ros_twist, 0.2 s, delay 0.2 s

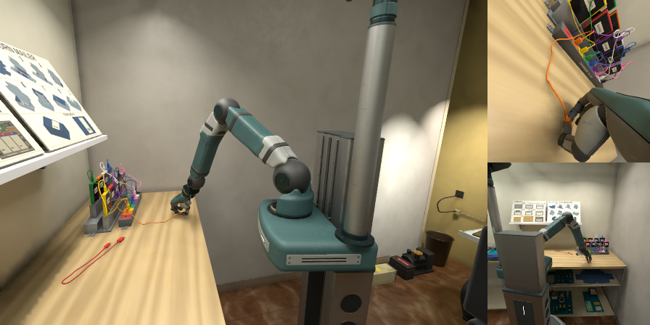R 481 -418 1, -12 -30 -95, 93 -36 0, 0, tips 18 36 106, 19 57 108, 6 43 72. Base. Camera 251 696 501, -6 -98 -20, -100 6 3

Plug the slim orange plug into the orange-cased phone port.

twist: {linear: {x: 0.013, y: -0.006, z: 0.041}, angular: {x: -0.29, y: -0.52, z: -0.18}}
gripper: {position: 0.000}
thumb: {thumb_x: 0.000, thumb_y: 0.000, thumb_z: 0.000}
index: {index_x: 0.000, index_y: 0.000, index_z: 0.000}
middle: {middle_x: 0.000, middle_y: 0.000, middle_z: -0.005}
cmd_vel: {linear: {x: 0.000, y: 0.000}, angular: {z: 0.00}}
